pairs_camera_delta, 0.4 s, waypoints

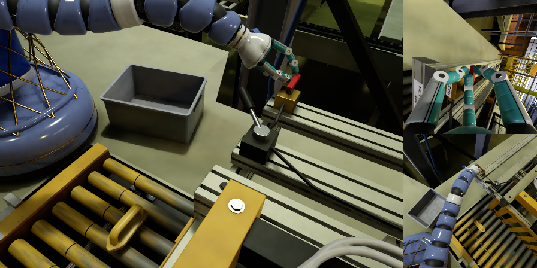R 226 -154 762, 83 50 26, 36 -13 -92, 7, tips 0 -11 147, 13 9 149, -9 1 146. Camera 935, 2 -72 -69

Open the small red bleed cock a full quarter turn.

position x=+3 y=+3 z=-1 rotation rx=-0.1 ry=+0.2 rz=-0.1 grip=+8 thumb thumb_x=+0 thumb_y=+1 thumb_z=+0 index index_x=-17 index_y=-11 index_z=-11 middle middle_x=-8 middle_y=+25 middle_z=+5
